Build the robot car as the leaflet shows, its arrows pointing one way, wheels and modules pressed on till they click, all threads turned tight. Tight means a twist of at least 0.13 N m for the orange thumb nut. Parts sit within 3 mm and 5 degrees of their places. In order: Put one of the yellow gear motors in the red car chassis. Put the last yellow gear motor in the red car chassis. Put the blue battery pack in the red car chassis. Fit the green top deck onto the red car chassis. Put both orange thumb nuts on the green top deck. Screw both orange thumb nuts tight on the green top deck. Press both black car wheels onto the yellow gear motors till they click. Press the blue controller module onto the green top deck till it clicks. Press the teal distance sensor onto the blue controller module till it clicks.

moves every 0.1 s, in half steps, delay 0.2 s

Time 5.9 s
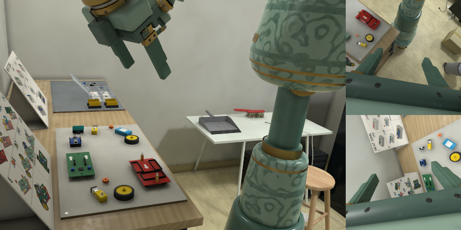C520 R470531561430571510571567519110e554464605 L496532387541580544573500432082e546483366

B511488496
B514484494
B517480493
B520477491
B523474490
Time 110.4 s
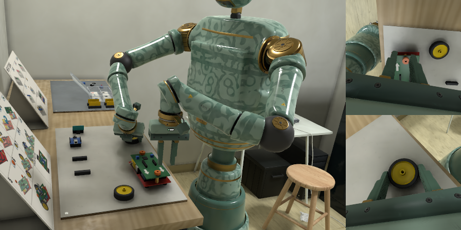C520 R475639549504571570600500494058e457566574 L508617460501600496402500480028e573576435

R462436547 L406508506436494484500e354436572
R451448562 L403512503432494485500e358442605
R448456567e480448565 L413528501439494487500e388486628
R451460562502500499500e485454561 L434544501452496491500
R462468547 L467552502473500495500
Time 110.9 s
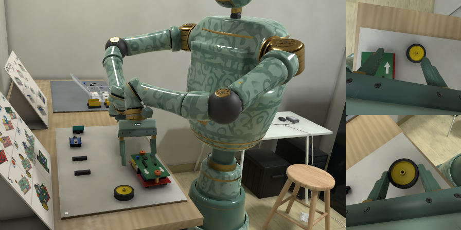C520 R467623558504572570600500494058e450553585 L487620461516585450404503473078e540564452

R475478531 L490544502
R489488515 L500528500499502503500
R498494505500500500500
hold
R500500500
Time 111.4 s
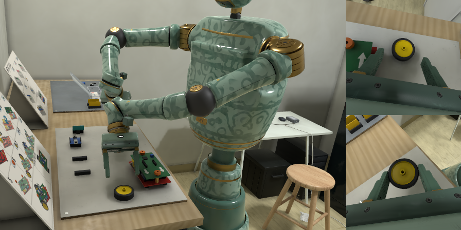C520 R457616569504571570600500494058e448545596 L478630461521570432404500471078e531570473

L501502497
L504510488
L509522477
L511530472
L512532470
